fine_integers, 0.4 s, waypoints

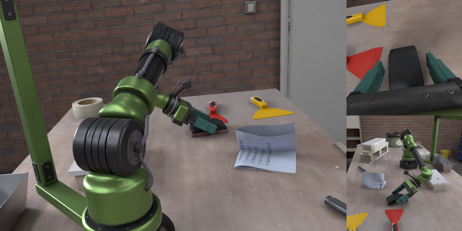R 521 243 30, 65 -51 -56, -62 -78 0, 88. Camera -258 -422 424, 65 69 -33, 70 -71 -10
52050,24320,2978,23928,-8325,12665,8799

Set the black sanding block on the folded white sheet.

52197,24231,2584,23940,-8311,12666,4799
